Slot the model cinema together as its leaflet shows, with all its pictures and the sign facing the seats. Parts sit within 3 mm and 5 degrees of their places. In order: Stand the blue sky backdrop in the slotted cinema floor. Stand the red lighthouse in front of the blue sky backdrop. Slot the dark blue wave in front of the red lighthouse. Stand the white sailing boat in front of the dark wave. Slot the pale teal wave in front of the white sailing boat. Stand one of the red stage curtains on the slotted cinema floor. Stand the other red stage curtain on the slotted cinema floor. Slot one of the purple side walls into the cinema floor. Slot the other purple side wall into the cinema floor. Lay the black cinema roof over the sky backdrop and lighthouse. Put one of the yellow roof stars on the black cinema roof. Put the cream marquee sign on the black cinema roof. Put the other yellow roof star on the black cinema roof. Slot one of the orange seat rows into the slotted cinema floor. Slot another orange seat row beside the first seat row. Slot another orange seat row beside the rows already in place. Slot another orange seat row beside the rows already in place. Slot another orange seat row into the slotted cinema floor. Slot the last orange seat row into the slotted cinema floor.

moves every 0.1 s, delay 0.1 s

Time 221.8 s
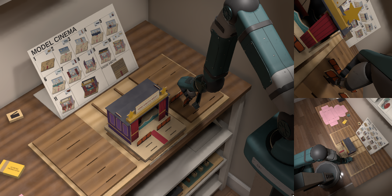C547 R538827553514596524428493569000t515538625i517551625m506544567e562691508

R520497480500502500500i500496498m500501498
R512499488
R505500496
hold
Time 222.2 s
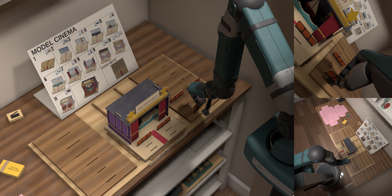C547 R546825545514596523430493571000t515538625i517551625m506544564e565688507

hold
hold
B506500500
B518500500
B531500500
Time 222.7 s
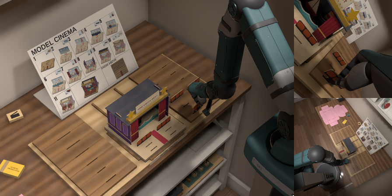C547 R546825545514596523430494571000t515538625i517551625m506545564e564688507

B543500500
B553500500
B560500500
B565500500
